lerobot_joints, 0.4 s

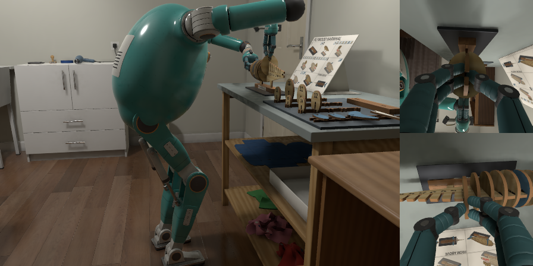R joints 113 54 -63 104 100 -95 0, 477 -64 984, 3 9 -100, 22 97 10, 0, tips 0 -8 145, 12 10 146, -12 9 146. L joints 95 72 -82 78 -19 70 -10, 531 160 904, -20 -86 -47, 97 -23 1, 0, tips 0 9 145, 12 -8 146, -12 -8 146. Torso joints 401. Base. Camera -442 -1494 1017, 35 90 -24, 93 -37 -1
{"right_j1.pos": 113.3, "right_j2.pos": 53.8, "right_j3.pos": -62.9, "right_j4.pos": 103.7, "right_j5.pos": 100.0, "right_j6.pos": -95.4, "right_j7.pos": -0.3, "right_grip.pos": 0, "right_thumb_x.pos": 0.0, "right_thumb_y.pos": -8.1, "right_thumb_z.pos": 144.7, "right_index_x.pos": 11.5, "right_index_y.pos": 9.6, "right_index_z.pos": 146.2, "right_middle_x.pos": -11.5, "right_middle_y.pos": 9.0, "right_middle_z.pos": 146.4, "left_j1.pos": 94.8, "left_j2.pos": 71.7, "left_j3.pos": -82.2, "left_j4.pos": 77.6, "left_j5.pos": -18.9, "left_j6.pos": 70.4, "left_j7.pos": -9.8, "left_grip.pos": 0, "left_thumb_x.pos": 0.0, "left_thumb_y.pos": 8.8, "left_thumb_z.pos": 144.7, "left_index_x.pos": 11.5, "left_index_y.pos": -8.2, "left_index_z.pos": 146.0, "left_middle_x.pos": -11.5, "left_middle_y.pos": -8.2, "left_middle_z.pos": 146.0, "t1.pos": 401.3, "forward.pos": 0.0, "left.pos": 0.0, "turn_left.pos": 0.0}

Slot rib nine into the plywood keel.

{"right_j1.pos": 113.1, "right_j2.pos": 53.7, "right_j3.pos": -63.0, "right_j4.pos": 103.7, "right_j5.pos": 99.9, "right_j6.pos": -95.4, "right_j7.pos": -0.2, "right_grip.pos": 4, "right_thumb_x.pos": 0.0, "right_thumb_y.pos": -10.1, "right_thumb_z.pos": 144.7, "right_index_x.pos": 11.5, "right_index_y.pos": 12.0, "right_index_z.pos": 146.5, "right_middle_x.pos": -11.5, "right_middle_y.pos": 11.4, "right_middle_z.pos": 146.6, "left_j1.pos": 94.8, "left_j2.pos": 71.7, "left_j3.pos": -82.2, "left_j4.pos": 77.7, "left_j5.pos": -18.9, "left_j6.pos": 70.3, "left_j7.pos": -9.8, "left_grip.pos": 0, "left_thumb_x.pos": 0.0, "left_thumb_y.pos": -11.1, "left_thumb_z.pos": 133.8, "left_index_x.pos": 11.5, "left_index_y.pos": 7.6, "left_index_z.pos": 138.7, "left_middle_x.pos": -11.5, "left_middle_y.pos": 6.9, "left_middle_z.pos": 138.9, "t1.pos": 401.2, "forward.pos": 0.0, "left.pos": 0.0, "turn_left.pos": 0.0}
